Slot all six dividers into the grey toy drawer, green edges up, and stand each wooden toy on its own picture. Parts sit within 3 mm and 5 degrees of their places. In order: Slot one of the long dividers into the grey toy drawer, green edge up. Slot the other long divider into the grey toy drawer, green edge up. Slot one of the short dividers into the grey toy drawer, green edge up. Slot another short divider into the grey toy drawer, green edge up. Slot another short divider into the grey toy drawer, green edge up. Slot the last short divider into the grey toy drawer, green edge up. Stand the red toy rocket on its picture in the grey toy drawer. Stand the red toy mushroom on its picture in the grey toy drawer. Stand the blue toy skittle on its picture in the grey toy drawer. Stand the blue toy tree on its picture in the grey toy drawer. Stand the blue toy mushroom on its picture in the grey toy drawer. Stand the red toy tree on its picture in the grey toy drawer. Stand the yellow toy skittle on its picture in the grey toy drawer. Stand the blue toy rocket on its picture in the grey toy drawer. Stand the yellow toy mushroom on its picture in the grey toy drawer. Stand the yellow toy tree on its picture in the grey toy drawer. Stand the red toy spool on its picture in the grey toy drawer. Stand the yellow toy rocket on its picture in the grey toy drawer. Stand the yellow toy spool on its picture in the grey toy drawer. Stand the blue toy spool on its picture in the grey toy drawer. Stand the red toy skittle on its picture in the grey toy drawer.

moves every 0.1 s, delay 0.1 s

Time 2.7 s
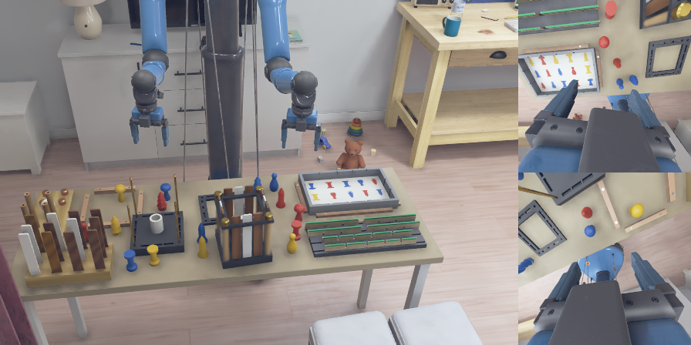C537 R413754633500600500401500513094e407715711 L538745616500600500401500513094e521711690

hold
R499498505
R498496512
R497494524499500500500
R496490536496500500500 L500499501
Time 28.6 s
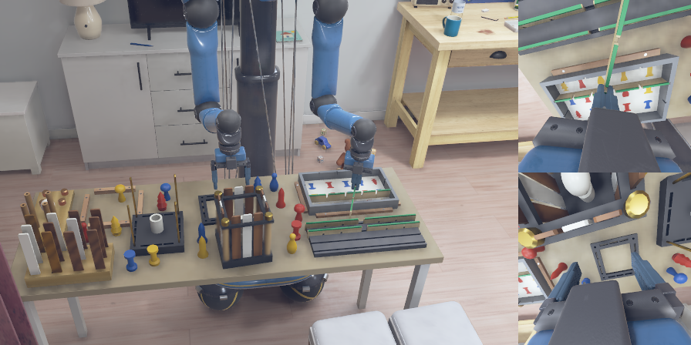C537 R483771596503599490401502486094e458744672 L588784616500600500405500531004e564744690

L499501515500518500500
L498501515501519500500
L498500514501519500500
L498500514500518500500
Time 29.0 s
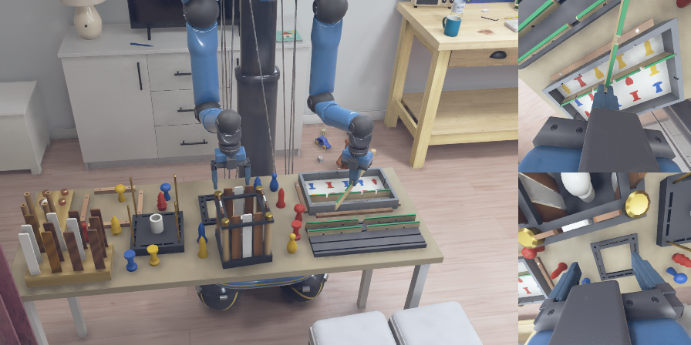C537 R483771596503599490401502486094e458744672 L588785622500600500418500557004e562744696

L498501514500518500500
L498501514500519500500
L498500514500519500500
L498501515500518500500
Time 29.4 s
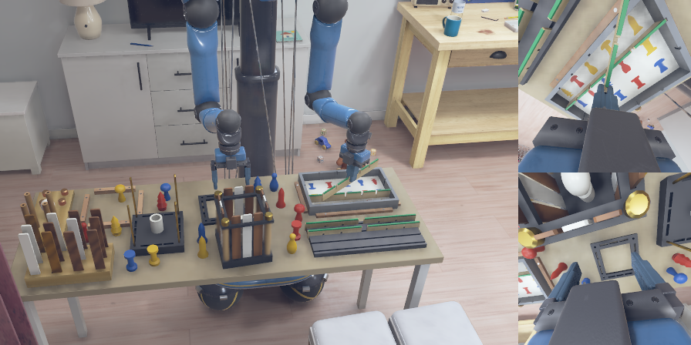C537 R483771596503599490401502486094e458744672 L587785628500600500437500578004e559744702

L498501514500518500500
L498501514500518500500
L498501514500518500500
L498503515500518500500
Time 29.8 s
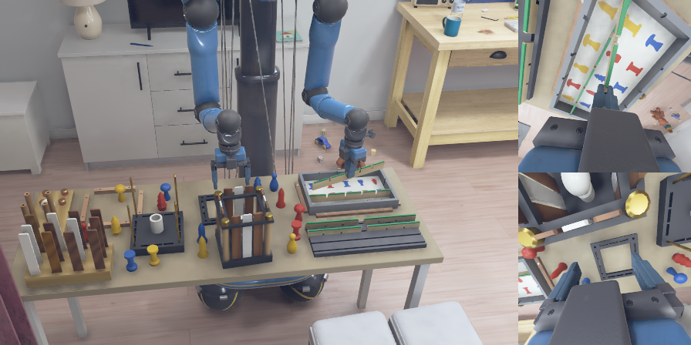C537 R483771596503599490401502486094e458744672 L586786635500600500461500592004e557743708

L499505513500517500500
L499506510500513500500
L499507507500508500500
L500508503500504500500
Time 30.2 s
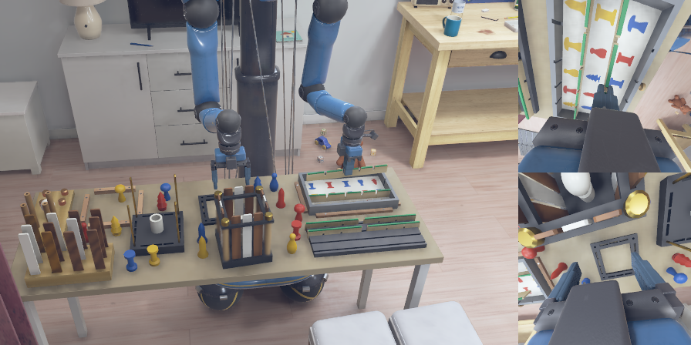C537 R483771596503599490401502486094e458744672 L585788640500600500483500598004e554742713

L500507501500502500500
L500505500
hold
hold
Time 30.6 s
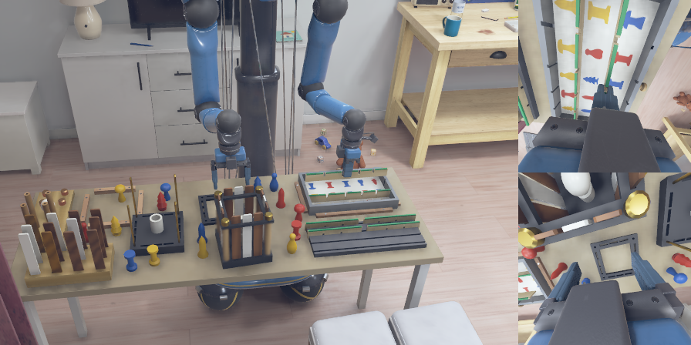C537 R483771596503599490401501486094e458744672 L585791640500600500486500599004e554742713

hold
hold
L500503500
L500506500
L500507500
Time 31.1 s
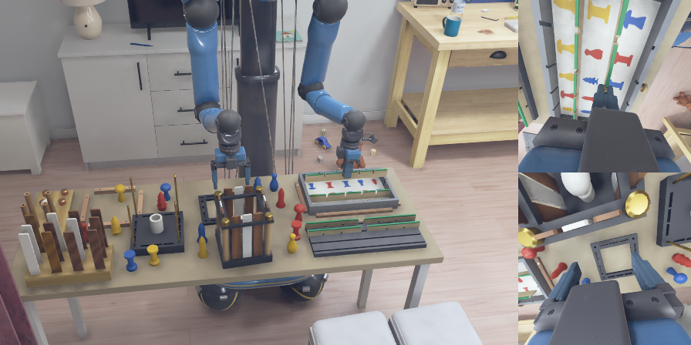C537 R483771596503599490401502486094e458744672 L585792640500600500485500599004e554742713

L500506500500501500500
L500505500
L500504500500500500500
L500504500
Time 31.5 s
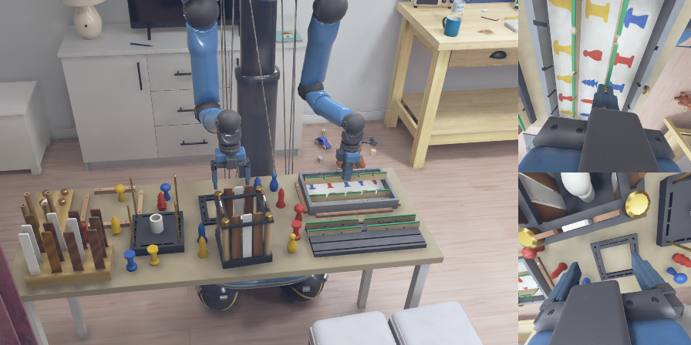C537 R483771596503599490401501486094e458744672 L585794640500600500486500599004e554742714

L500504500
hold
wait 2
L501503501
L501505500
